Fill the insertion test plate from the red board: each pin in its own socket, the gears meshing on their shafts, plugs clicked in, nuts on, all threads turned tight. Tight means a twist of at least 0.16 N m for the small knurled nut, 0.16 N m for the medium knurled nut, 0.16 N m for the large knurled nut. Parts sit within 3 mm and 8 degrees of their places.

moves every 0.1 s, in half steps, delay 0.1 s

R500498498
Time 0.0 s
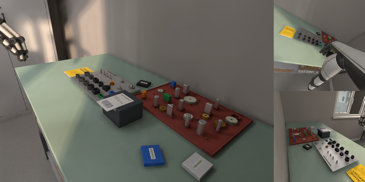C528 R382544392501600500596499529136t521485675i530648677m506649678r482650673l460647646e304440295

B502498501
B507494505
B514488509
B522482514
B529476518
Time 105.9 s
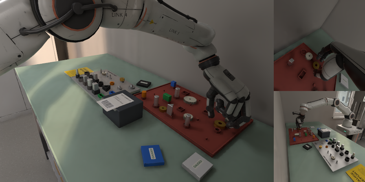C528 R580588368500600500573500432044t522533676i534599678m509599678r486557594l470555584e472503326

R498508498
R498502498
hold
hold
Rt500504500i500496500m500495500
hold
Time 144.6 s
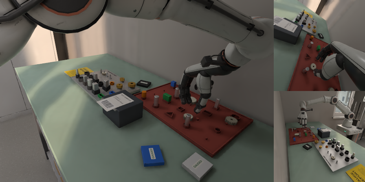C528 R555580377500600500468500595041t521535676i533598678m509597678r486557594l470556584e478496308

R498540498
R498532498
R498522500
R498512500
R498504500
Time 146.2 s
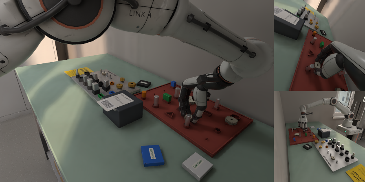C528 R555590377500600500468500595027t521539678i534586679m509587678r486557594l470556584e480499309

Rt501514497i499493498m500496498r500500496l500500496
Rt501517496i499492498m500494498l501500496
Ri499492497r500500496l501501496
Rr500500496l501501496
R498502498r500500496
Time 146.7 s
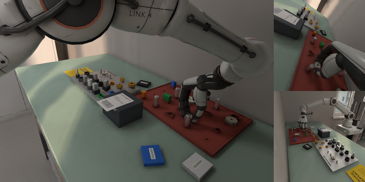C528 R555590377500600500468500595024t521540677i534585678m509586678r486557588l470557579e480499308

Rm499494498r499501496l500501497
Rr499501496l500501497
hold
Rt502516496r500501497l500501497
hold
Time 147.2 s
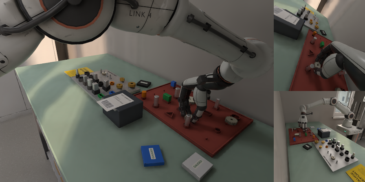C528 R555590377500600500468500595024t521541677i534585678m508586678r486558583l470558575e480499308

Rr500502498l500501498
R498500500
R498490500r499502499
R498474500
R496452502
R490436507
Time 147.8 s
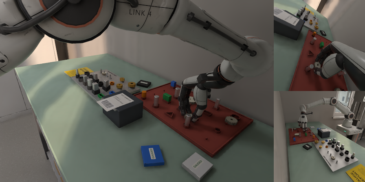C528 R555587378500600500468500595024t521541677i534585678m508587678r485560580l469559572e479497308

R479438519
R464452534500504500500
R455472541500512502500
R455484541500524502500
R449492547500530500500
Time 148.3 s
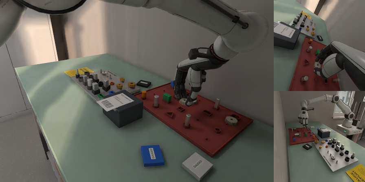C528 R547575385499600500474500597024t521541677i534585678m508587678r485560580l469559572e470487310

R436496558500530498500
R426498570500530498500
R424500572500530498500
R421500573502530498500
R421500573502530498500
